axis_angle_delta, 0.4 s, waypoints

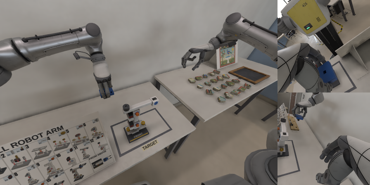R 621 -433 351, -9 25 -96, 50 85 18, 38, tips 14 23 134, 25 78 135, 7 77 136, -11 43 72. L 550 74 301, -3 0 -100, 97 26 -3, 50, tips 13 -18 134, 26 -84 136, 7 -84 135, -11 -46 60. Base. Camera 139 -19 633, 74 -15 -66, -20 -98 0

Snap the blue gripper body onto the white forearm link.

right position: 0.0 0.0 0.0; gripper: 3.8; thumb: 0.0 0.0 0.0; middle: 0.0 0.1 0.0; ring: 0.0 0.0 -0.1
left position: -3.0 -14.6 3.6; rotation: -0.95 -0.07 -0.30 0.9; gripper: 3.6; thumb: 0.1 -3.0 -0.7; index: -0.2 1.5 -0.3; middle: -0.1 1.5 -0.4; ring: 0.0 0.0 0.0
base: 0.0 0.0 0.0
